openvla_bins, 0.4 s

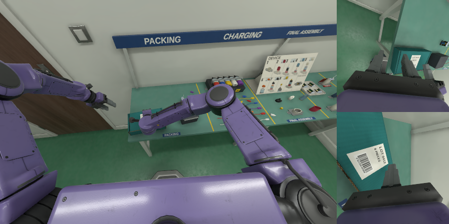R -132 7 738, -17 -28 95, -13 -94 -30, 0. L -370 -35 715, 33 32 89, 91 -35 -21, 50. Base. Camera 742, 0 -55 -84

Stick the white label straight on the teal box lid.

177 133 84 128 127 128 203 128 128 128 128 128 128 136 128 128 128
